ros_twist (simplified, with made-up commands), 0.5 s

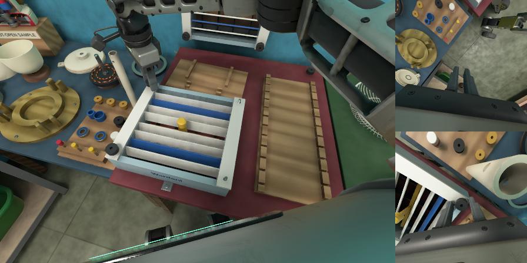R 523 26 89, 0 0 -100, 94 34 0, 37. L 340 349 277, 0 0 -100, -100 0 0, 13. Base. Head -13 57. Camera 108 -16 438, 52 -12 -84, -23 -97 0

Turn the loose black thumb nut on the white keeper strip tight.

right_twist: {linear: {x: -0.001, y: -0.001, z: 0.000}, angular: {x: 0.00, y: 0.00, z: 0.54}}
right_gripper: {position: 0.000}
left_twist: {linear: {x: 0.000, y: 0.000, z: 0.000}, angular: {x: 0.00, y: 0.00, z: 0.00}}
left_gripper: {position: 0.013}
cmd_vel: {linear: {x: 0.000, y: 0.000}, angular: {z: 0.000}}
head: {pan: 0.00, tilt: 0.00}
